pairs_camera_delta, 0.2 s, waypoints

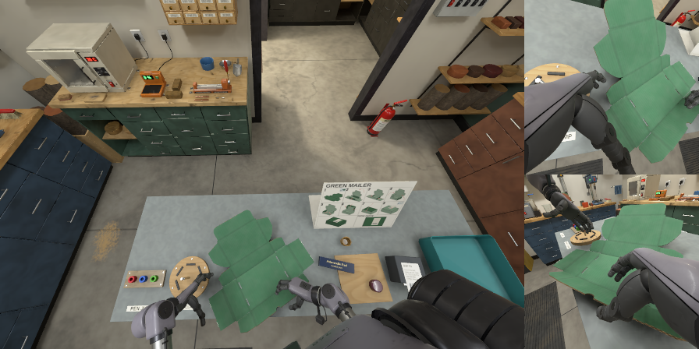R 97 531 745, -49 74 46, -67 -66 34, 60, tips 15 9 124, 24 84 125, 5 84 125, -11 40 66, -27 38 59. L -211 500 705, 71 57 40, 10 49 -87, 96, tips 15 37 107, 29 -132 104, 5 -133 105, -19 -133 101, -45 -125 82. Base. Camera 973, 0 -46 -89

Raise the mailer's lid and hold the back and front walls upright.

R: position x=-1 y=+3 z=+8 rotation rx=-1.0 ry=-1.1 rz=+0.0 grip=+1 thumb thumb_x=-1 thumb_y=+0 thumb_z=+0 index index_x=+0 index_y=+0 index_z=+0 middle middle_x=+0 middle_y=+0 middle_z=+0 ring ring_x=+0 ring_y=+0 ring_z=+0 little little_x=+0 little_y=+0 little_z=+0 | L: position x=+0 y=+0 z=+0 thumb thumb_x=+0 thumb_y=-1 thumb_z=+0 index index_x=+0 index_y=+0 index_z=+0 middle middle_x=+0 middle_y=+0 middle_z=+0 ring ring_x=+0 ring_y=+0 ring_z=+0 little little_x=+0 little_y=+0 little_z=+0
